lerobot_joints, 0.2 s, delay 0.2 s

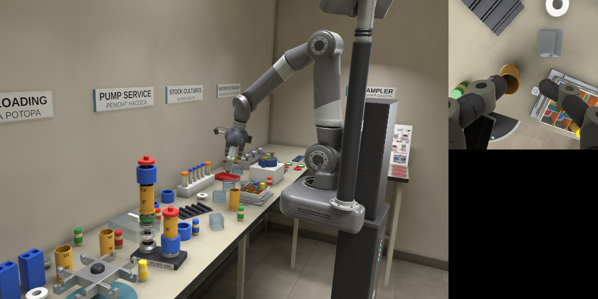R joints 4 0 -1 131 -6 45 43, 475 -17 195, 19 5 -98, 44 -90 4, 36, tips 0 -31 175, 30 125 157, 0 28 178, -30 123 158. Torso joints 696. Base. Camera -294 1235 595, 53 -82 -22, -84 -54 3
{"j1.pos": 4.3, "j2.pos": -0.4, "j3.pos": -0.6, "j4.pos": 130.5, "j5.pos": -6.0, "j6.pos": 45.5, "j7.pos": 43.0, "grip.pos": 24, "thumb_x.pos": 0.0, "thumb_y.pos": -31.1, "thumb_z.pos": 175.4, "index_x.pos": 30.3, "index_y.pos": 124.7, "index_z.pos": 157.1, "middle_x.pos": 0.0, "middle_y.pos": 28.4, "middle_z.pos": 177.9, "ring_x.pos": -30.3, "ring_y.pos": 123.2, "ring_z.pos": 158.4, "t1.pos": 696.0, "forward.pos": 0.0, "left.pos": 0.0, "turn_left.pos": 0.0}

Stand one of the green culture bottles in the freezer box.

{"j1.pos": 4.8, "j2.pos": 0.1, "j3.pos": -2.1, "j4.pos": 133.2, "j5.pos": 9.0, "j6.pos": 45.7, "j7.pos": -0.6, "grip.pos": 24, "thumb_x.pos": 0.0, "thumb_y.pos": -31.2, "thumb_z.pos": 175.4, "index_x.pos": 30.3, "index_y.pos": 125.1, "index_z.pos": 156.7, "middle_x.pos": 0.0, "middle_y.pos": 28.4, "middle_z.pos": 177.9, "ring_x.pos": -30.3, "ring_y.pos": 124.9, "ring_z.pos": 156.7, "t1.pos": 695.9, "forward.pos": 0.1, "left.pos": 0.0, "turn_left.pos": 0.0}
